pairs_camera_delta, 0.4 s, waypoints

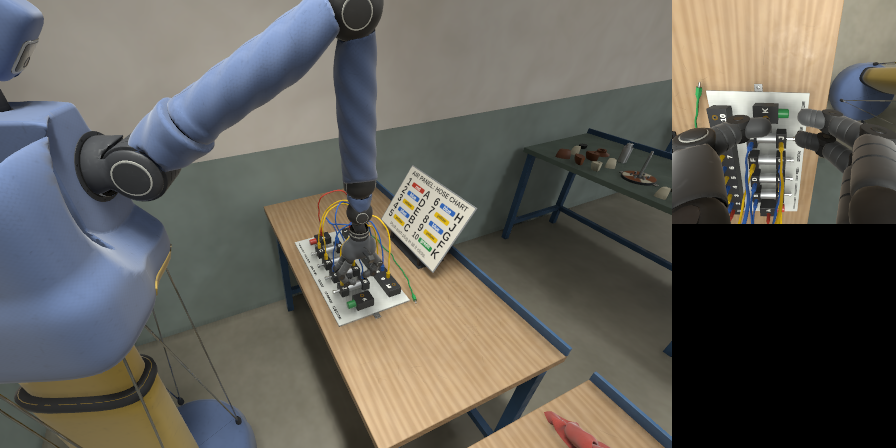R 75 184 1123, 2 83 55, -93 22 -29, 29, tips 0 -26 158, 15 25 160, -15 25 160. Base. Camera 1847, -2 -82 -57

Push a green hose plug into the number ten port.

position x=-1 y=-1 z=+0 grip=+1 thumb thumb_x=+0 thumb_y=-1 thumb_z=+0 index index_x=+0 index_y=+0 index_z=+0 middle middle_x=+0 middle_y=-1 middle_z=+0 | base forward=+18 left=-72 turn_left=-0.2
